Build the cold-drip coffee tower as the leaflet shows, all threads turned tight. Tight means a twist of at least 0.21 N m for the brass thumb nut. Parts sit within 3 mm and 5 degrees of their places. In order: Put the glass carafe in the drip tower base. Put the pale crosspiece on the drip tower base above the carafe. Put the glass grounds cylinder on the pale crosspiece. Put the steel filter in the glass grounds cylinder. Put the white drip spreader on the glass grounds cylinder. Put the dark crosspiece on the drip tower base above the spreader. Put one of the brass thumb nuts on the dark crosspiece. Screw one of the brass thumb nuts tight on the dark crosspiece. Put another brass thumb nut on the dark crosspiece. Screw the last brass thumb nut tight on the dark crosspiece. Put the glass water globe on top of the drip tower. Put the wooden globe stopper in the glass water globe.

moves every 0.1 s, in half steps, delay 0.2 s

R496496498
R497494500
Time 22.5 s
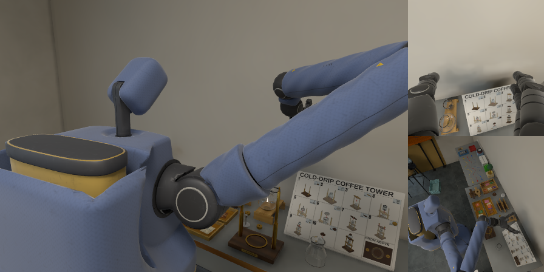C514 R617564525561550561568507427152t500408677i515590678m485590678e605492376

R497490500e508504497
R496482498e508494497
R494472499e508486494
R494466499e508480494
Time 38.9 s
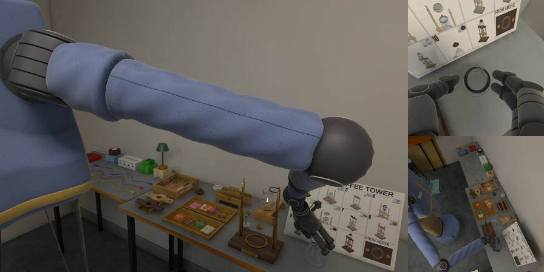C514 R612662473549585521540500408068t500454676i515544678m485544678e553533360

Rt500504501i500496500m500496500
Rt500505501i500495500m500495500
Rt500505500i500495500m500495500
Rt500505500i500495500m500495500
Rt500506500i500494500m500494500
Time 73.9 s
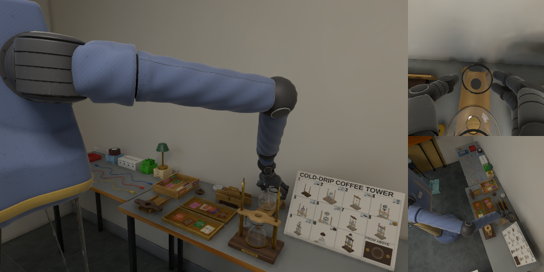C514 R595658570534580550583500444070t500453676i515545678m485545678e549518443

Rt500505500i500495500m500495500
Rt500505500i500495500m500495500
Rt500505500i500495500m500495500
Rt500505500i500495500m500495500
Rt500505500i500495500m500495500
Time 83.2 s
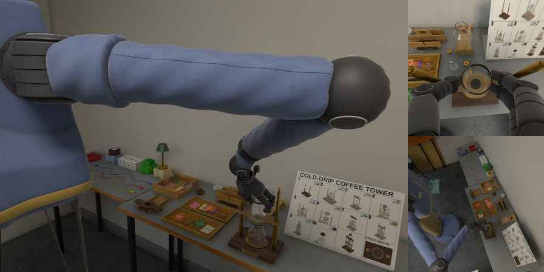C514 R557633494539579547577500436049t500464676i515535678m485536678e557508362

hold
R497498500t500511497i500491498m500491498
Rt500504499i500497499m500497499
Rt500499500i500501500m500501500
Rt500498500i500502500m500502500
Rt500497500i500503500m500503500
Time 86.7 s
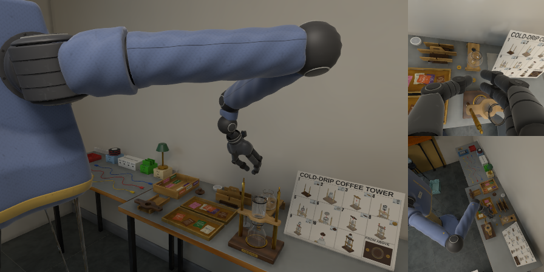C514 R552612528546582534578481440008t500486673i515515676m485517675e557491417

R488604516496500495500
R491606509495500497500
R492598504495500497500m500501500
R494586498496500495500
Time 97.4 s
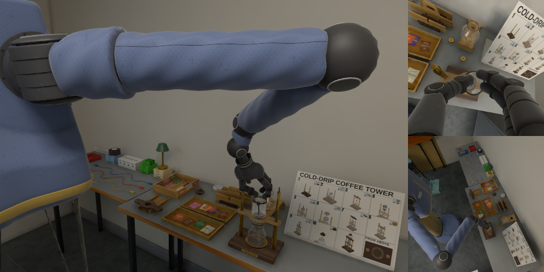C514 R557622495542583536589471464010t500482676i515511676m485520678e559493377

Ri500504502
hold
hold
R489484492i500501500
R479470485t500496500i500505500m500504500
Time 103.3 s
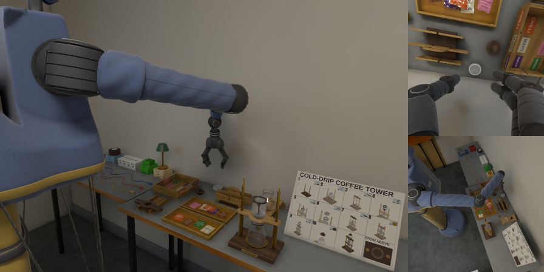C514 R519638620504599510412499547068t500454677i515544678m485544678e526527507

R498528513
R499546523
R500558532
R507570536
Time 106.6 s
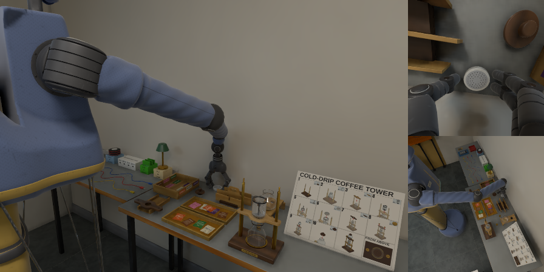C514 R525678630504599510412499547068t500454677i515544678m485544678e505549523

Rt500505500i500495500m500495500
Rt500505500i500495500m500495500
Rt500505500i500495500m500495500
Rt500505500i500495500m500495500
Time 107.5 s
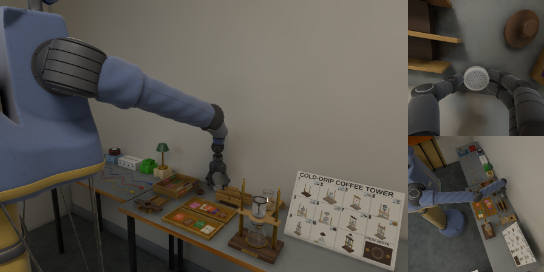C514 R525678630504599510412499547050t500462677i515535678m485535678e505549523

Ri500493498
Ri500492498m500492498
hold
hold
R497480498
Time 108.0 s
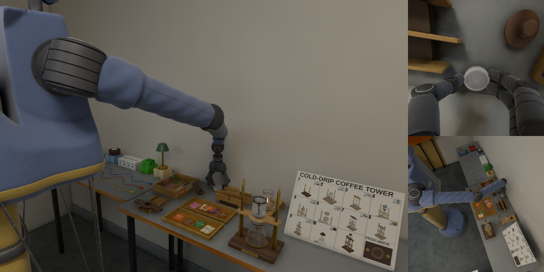C514 R525678630504599510412499547048t500464676i515535678m485535678e505549523

R497464498502498497500
R496454495510490492500
R492450490518482488500
R495446487521478483500
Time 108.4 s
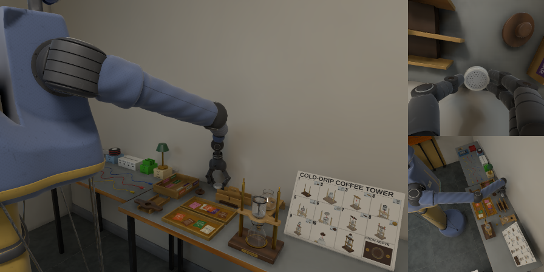C514 R525672629507599513410500544048t500464676i515535678m485535678e512546517

R494446484525474478500
R494448474527470475500
R503446453522472474500
R515442435514476476500
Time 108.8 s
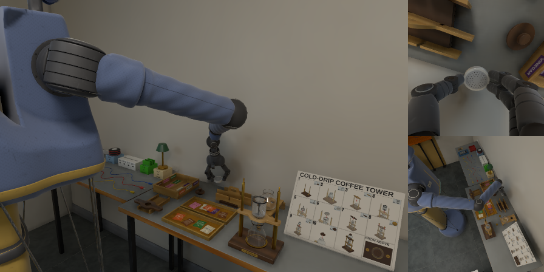C514 R525660626519593533404510527048t500464676i515535678m485535678e529540498

R526444423506480480500
R531446415501484484500
R533448416497488486500e543454423
R536450416496490488500e536450430
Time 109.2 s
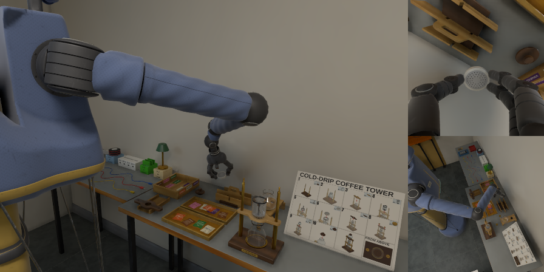C514 R530648610527586543404524513048t500464676i515535678m485535678e542531477

R536450416493492488500
R537452414492492490500
R537456414491494492500
R540454413490494493500e520462429
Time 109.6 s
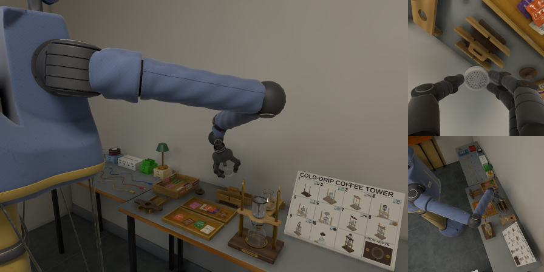C514 R539637590532585542406533505048t500464676i515535678m485535678e550521460

R538454412488494492500e519456430
R539454415490494493500e512462429
R537456414490494493500e508464428
R538454412488496492500e511464427
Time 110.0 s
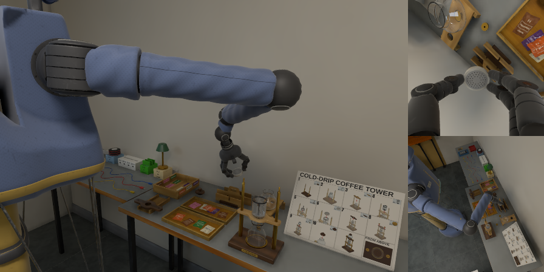C514 R548628571535585538408539498048t500464676i515535678m485535678e554511443

R539454415488496492500e508466428
R539454415490494493500e504464420
R538454412490494493500
R536454411488494492500
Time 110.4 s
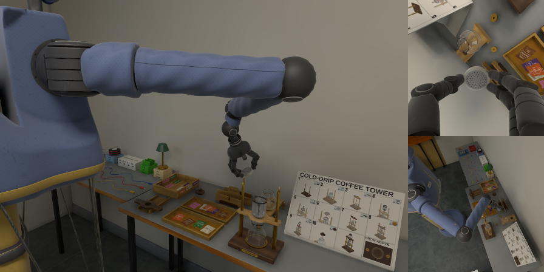C514 R557618551538586534410543491048t500464676i515535678m485535678e556503426

R535456410487494494500
R532460410488494497500
R525466406486492500500e489478417
R520470403483488503500e484476414
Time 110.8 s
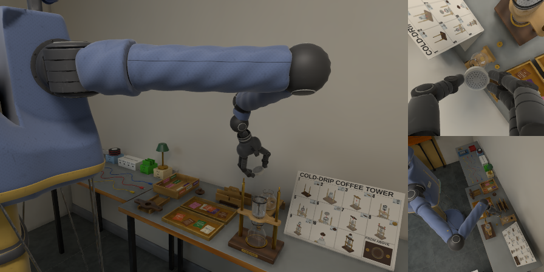C514 R564609531540587529413546482048t500464676i515535678m485535678e554498406

R512478401483486510500
R501490399482484516500
R483506404479480524500
R470522412480480530500
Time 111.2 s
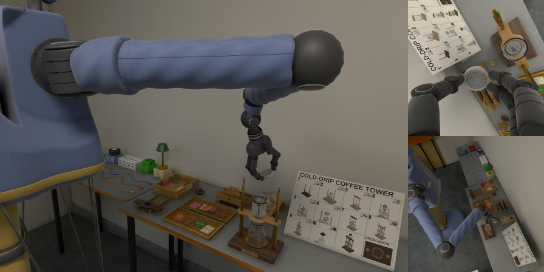C514 R567605508531592523413537468048t500464676i515535678m485535678e550494386

R464530432483482532500
R459532450484484530500e497506491
R464528468489486524500e501506503
R472522481492490519500e502508504
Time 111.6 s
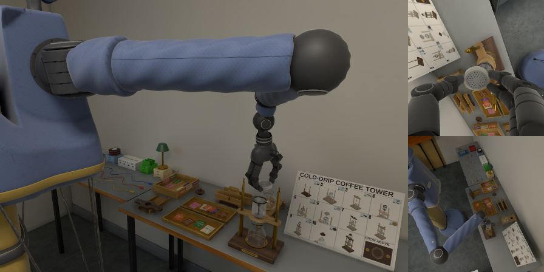C514 R559612492507599513413513452048t500464676i515535678m485535678e548495379

R481514489495494514500e502506504
R484510492499496509500e500504500
R487504494498498506500e500506500
R492502497e501504506
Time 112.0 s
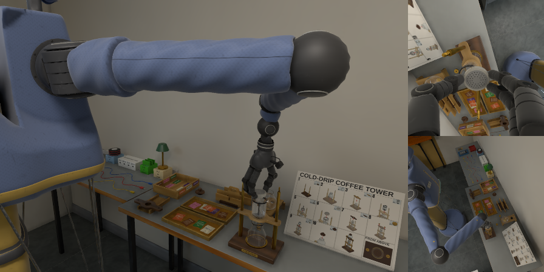C514 R555616488495599510416501446048t500464676i515535678m485535678e548496379

R494502498499498502500
R496498499501498503500
R494500498499500502500
hold
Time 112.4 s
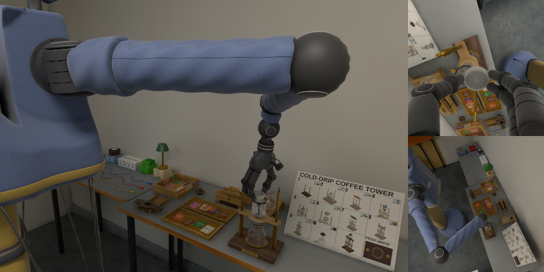C514 R554617488493599509416499445048t500464676i515535678m485535678e548497379

hold
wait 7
R496496502
hold
R497496501
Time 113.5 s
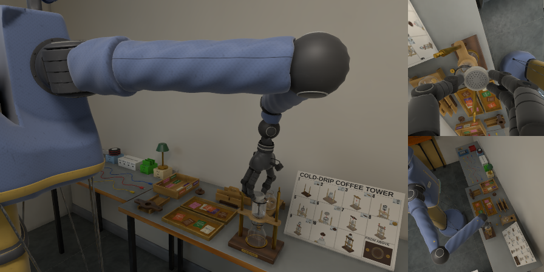C514 R554617488493599509416499446048t500464676i515535678m485535678e548497380

hold
hold
R497496501
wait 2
R507498514
R516500526
R519506530
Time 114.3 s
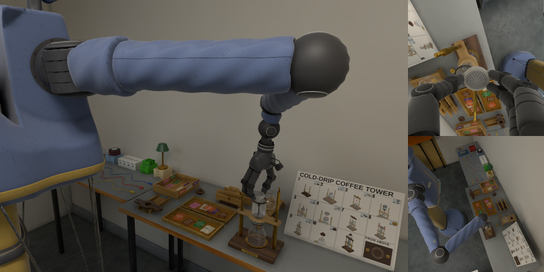C514 R554617488493599509416499446048t500464676i515535678m485535678e548497381

R516512526
R507514514
R501514503
R497512498
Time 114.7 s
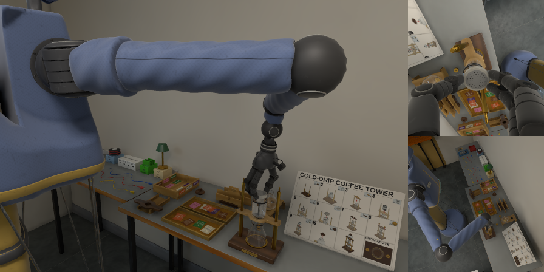C514 R559620494492599509416498446048t500464676i515535678m485535678e550498387

R496508499
R497506501
R497504501
hold
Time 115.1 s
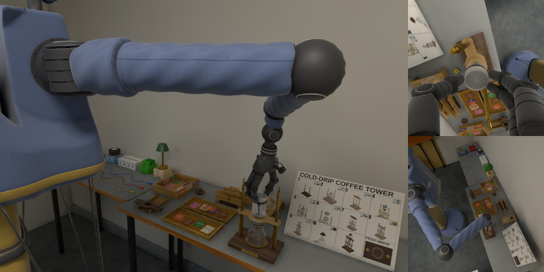C514 R558623494493599509416499446048t500464676i515535678m485535678e550499387

hold
Rt500508499i500494499m500494499
Rt500503500i500498500m500498500
Rt500499500i500501500m500501500
Rt500498500i500502500m500502500
Rt500497500i500503500m500503500
Rt500496500i500504500m500504500
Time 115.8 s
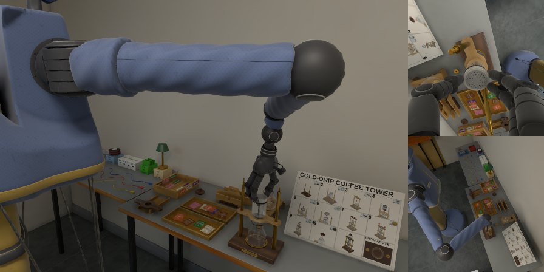C514 R559624494493599509416499446052t500462677i515536678m485536678e550499387

Rt500496500i500505500m500504500
Rm500504500
Ri500502500
hold
hold
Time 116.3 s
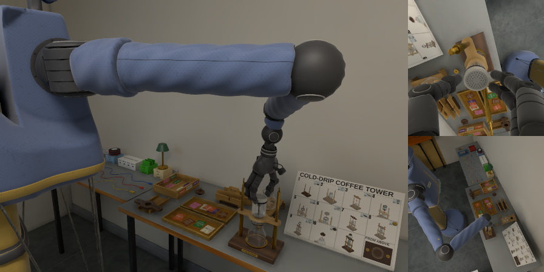C514 R559624494493599509416499446061t500458677i515541678m485541678e550499387

hold
R497480501
R494464501t500496500i500504500m500504500e498488492
R488462504501498498500t500487500i500513500m500512500e498484489
R476468510503498495500t500488500i500512500e497492493
R458484522508496488500e497502493
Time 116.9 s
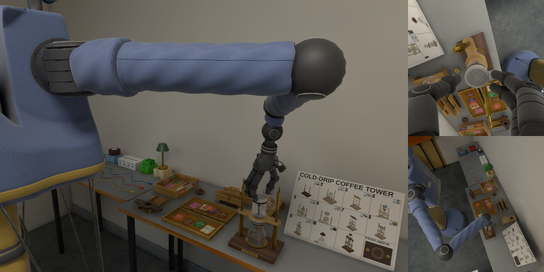C514 R558619494493599509416499445065t500455677i515543678m485543678e550497386

R439500533511494483500e499506497
R420514542513494477500e504514512
R411524548515492474500e507520522
R407530551515492474500e510528536
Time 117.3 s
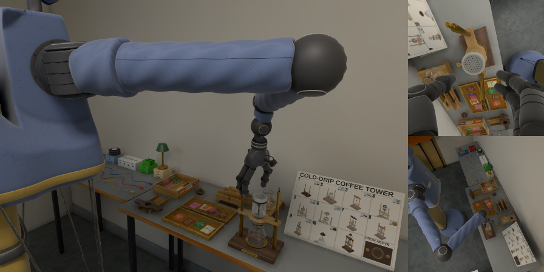C514 R548617500503599516419511443085t500445677i515553678m485553678e550497387

R405528554515492474500
R403530553516492477500
R405528551514492480500e514538575
R406526549511492483500e511534590
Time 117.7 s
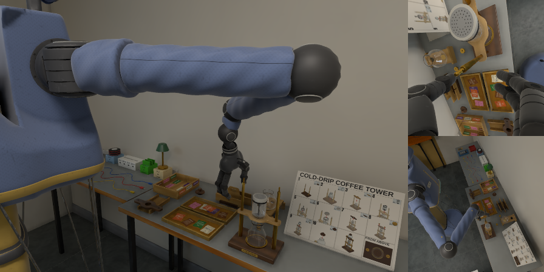C514 R529624512521594527427533441085t500445677i515553678m485553678e553504400

R405524551511492488500e506538594
R405522551510492492500e502538593
R405520551508490496500
R406518549507490497500
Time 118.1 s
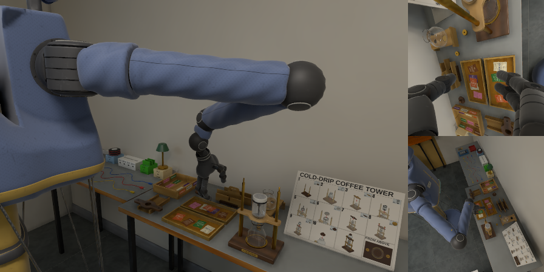C514 R509630524530588536435547440085t500445677i515553678m485553678e555511425

R403518550504492501500
R407518551502492504500e486532595
R406520552500490507500e480528590
R409524552494490508500e475524597
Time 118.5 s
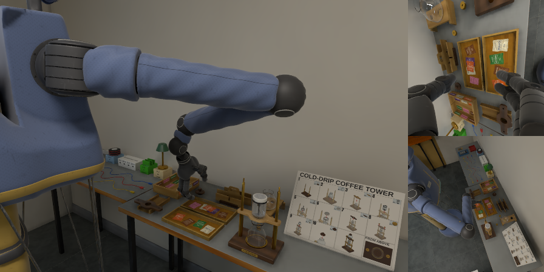C514 R488635535528586542439550438085t500445677i515553678m485553678e552519450

R410528550490490508500e469526602
R410534550487492508500e463526603
R412538551484492509500e458526600
R416540552480490508500e451528597
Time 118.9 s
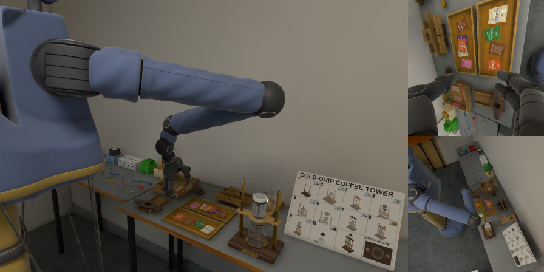C514 R469642547520590539442543431085t500445677i515553678m485553678e544525475

R417544550476490510500e448528590
R417548550475490512500e440530588
R421548548473492511500
R429546544474492509500
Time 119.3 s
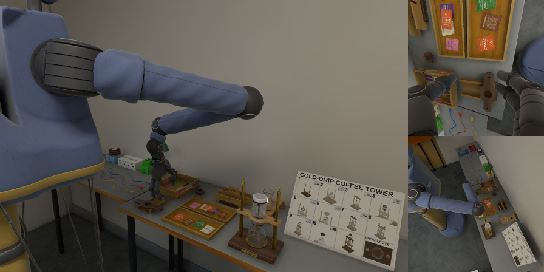C514 R451652558511596525444527422085t500445677i515553678m485553678e532531498

R440540539477492509500
R453530531483494508500
R464522521488496507500
R477516513492496504500
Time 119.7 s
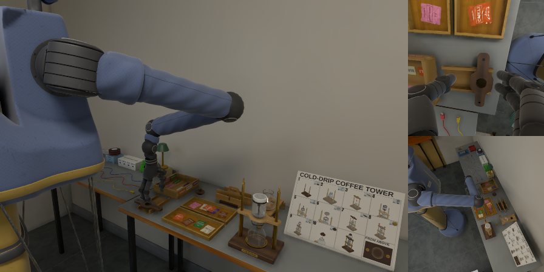C514 R436662567503600507448507415085t500445677i515553678m485553678e519538513

R482512509493498503500
R488506507
R489504505497500501500
R492502504
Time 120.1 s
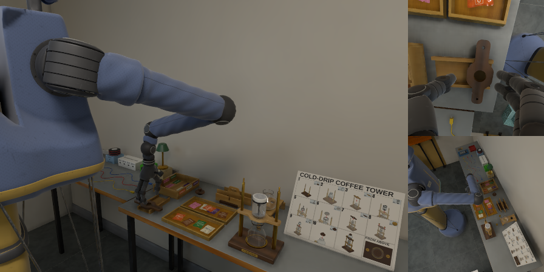C514 R431666570499600500449500414085t500445677i515553678m485553678e515541516

R493502503500498500500
R496500502500498500500
R497498501
hold
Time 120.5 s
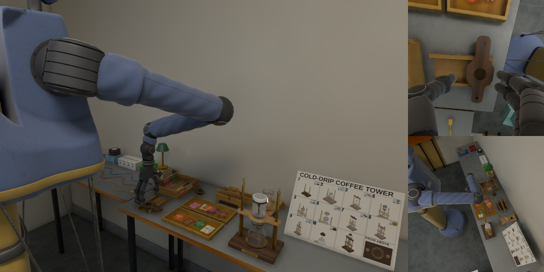C514 R430667571499600499450499413085t500445677i515553678m485553678e514541517

hold
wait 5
R498500499
hold
hold
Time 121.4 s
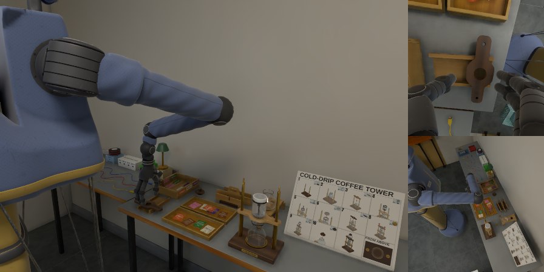C514 R430667571499600499450499413085t500445677i515553678m485553678e514541517

hold
R496508492498506499500
R493520486498510499500
R495530489
R498532496500502500500
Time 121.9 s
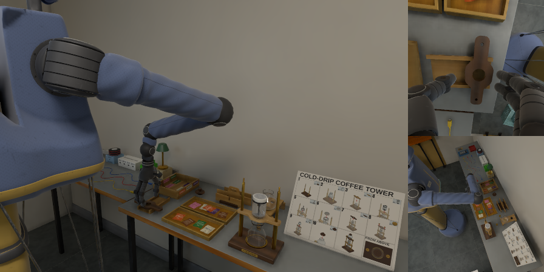C514 R430669569499600499447498415085t500445677i515553678m485553678e513543517

R497526498
R498514499
R497508501
R497504501
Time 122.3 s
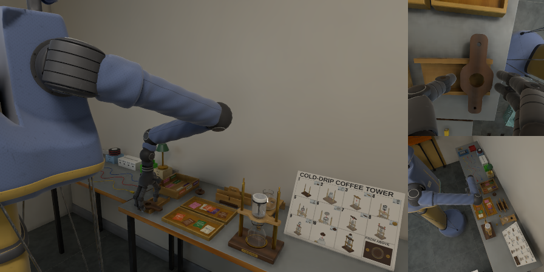C514 R430675568499600498446498416085t500445677i515553678m485553678e513547516

hold
Rt500504500i500496500m500495500
Rt500505500i500495500
Rt500505500i500495500m500495500
Rt500505500i500495500m500495500
